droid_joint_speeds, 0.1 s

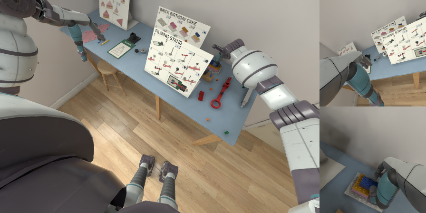R joints 76 29 -64 68 32 -58 62, 929 -196 48, 5 12 -99, 95 -30 1, 9, tips 24 37 131, 27 77 134, 9 56 78. L joints 16 57 30 136 61 -96 24, 488 450 347, 0 0 -100, -100 0 0, 119, tips 21 14 152, 30 -130 154, 6 -130 154. Torso joints 496. Base. Camera 156 19 680, 39 13 -91, 31 -95 0

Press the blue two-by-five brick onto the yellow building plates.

[0.03, 0.06, 0.03, 0.15, 0.02, -0.11, 0.01, 1.00, 0.000, 0.000, 0.000, 0.000, 0.000, 0.000, 0.000, 0.000, 0.000, -0.02, -0.02, 0.05, 0.02, 0.01, -0.02, -0.01, 0.00, 0.000, 0.000, 0.000, 0.000, 0.000, 0.000, 0.000, 0.000, 0.000, 0.000, 0.000, 0.000, 0.00]
